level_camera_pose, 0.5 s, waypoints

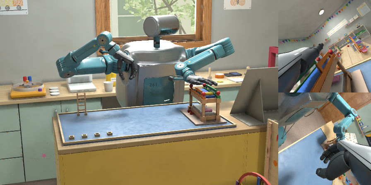R -66 389 1919, 6 96 -26, 95 2 30, 25, tips 15 27 124, 24 66 125, 7 67 125. L 296 472 1826, 20 81 -55, -49 57 66, 30, tips 55 -104 75, 27 -143 97, 4 -153 102. Base. Camera 591, 0 24 97, 100 1 0
R483597730506596474595502530025t500500500i500500500m500500500 L574618707520581445451557566030t500500500i500500500m500500500 B500500500

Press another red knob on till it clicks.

R453600728509594466596501528025t499499500m500499500 L574624706520581445451556566028t501500501i500500501m500500499
